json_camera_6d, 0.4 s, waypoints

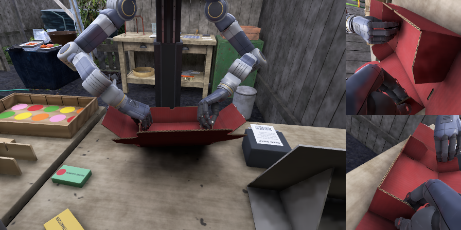R -119 42 770, 3 76 64, 100 -6 2, 0, tips 15 42 124, 22 53 125, 5 55 126, -12 48 122, -27 50 109. L 130 42 714, -1 99 -14, 100 1 0, 0, tips 14 -42 124, 19 -54 125, 4 -53 126, -12 -52 122, -28 -51 109. Base. Camera 445, 2 -87 -49
{"right": {"position": [-0.119, 0.042, 0.770], "rotation": [-0.055, -0.643, 0.764, 0.998, -0.059, 0.022], "gripper": 0.000, "thumb": [0.015, 0.042, 0.124], "index": [0.022, 0.053, 0.125], "middle": [0.005, 0.055, 0.126], "ring": [-0.012, 0.048, 0.122], "little": [-0.027, 0.050, 0.109]}, "left": {"position": [0.130, 0.042, 0.714], "rotation": [-0.002, 0.141, 0.990, 1.000, 0.010, 0.001], "gripper": 0.000, "thumb": [0.014, -0.042, 0.124], "index": [0.019, -0.054, 0.125], "middle": [0.004, -0.053, 0.126], "ring": [-0.012, -0.052, 0.122], "little": [-0.028, -0.051, 0.109]}, "base": [0.000, 0.000, 0.000]}

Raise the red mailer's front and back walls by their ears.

{"right": {"position": [-0.121, 0.047, 0.775], "rotation": [-0.057, -0.635, 0.770, 0.998, -0.055, 0.029], "gripper": 0.000, "thumb": [0.019, 0.075, 0.107], "index": [0.019, 0.035, 0.116], "middle": [0.005, 0.038, 0.115], "ring": [-0.012, 0.049, 0.122], "little": [-0.027, 0.050, 0.109]}, "left": {"position": [0.113, 0.046, 0.726], "rotation": [0.001, 0.184, 0.983, 1.000, -0.013, 0.001], "gripper": 0.000, "thumb": [0.019, -0.075, 0.106], "index": [0.019, -0.036, 0.116], "middle": [0.005, -0.042, 0.120], "ring": [-0.011, -0.045, 0.118], "little": [-0.028, -0.050, 0.109]}, "base": [0.000, 0.000, 0.000]}
